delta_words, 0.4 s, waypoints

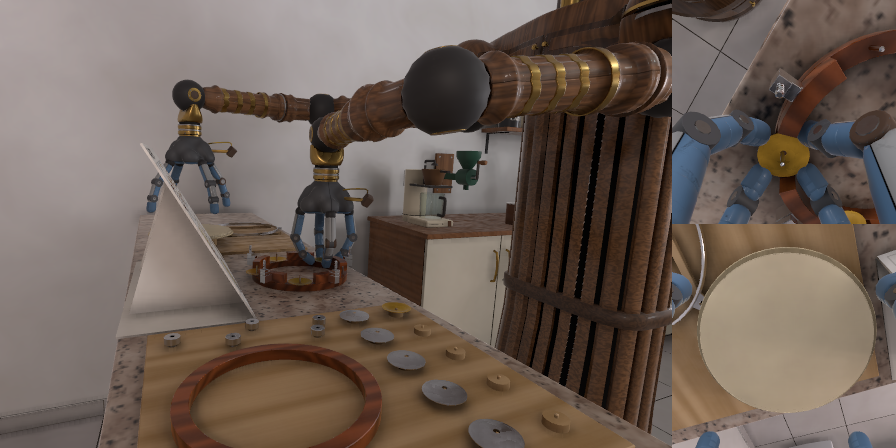R -390 129 1075, 0 100 0, -65 0 -76, 195, tips 0 -110 179, 109 0 179, 0 109 179, -109 0 179. L -22 226 910, 0 100 0, 23 0 -97, 40, tips 0 29 179, 30 0 179, 0 -30 179, -30 1 178. Base. Camera 1121, 1 16 99, 100 -3 0

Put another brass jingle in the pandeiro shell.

R right 0 tipaway 0t500500500i500500500m500500500r500500500 L up 10 open 5t500503500i502500500m500498500r498500500 B500500500
